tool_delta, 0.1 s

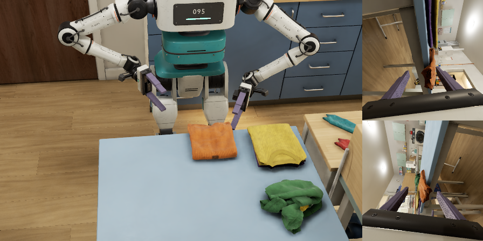R -58 1168 1462, 57 12 -81, -2 99 13, 96. L 245 1238 1423, -36 12 -93, 2 -99 -14, 90. Base. Camera 2037, 1 66 75, 100 -2 0

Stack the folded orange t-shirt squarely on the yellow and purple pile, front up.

R509517525506502498497 L494497501493502503500 B500500500
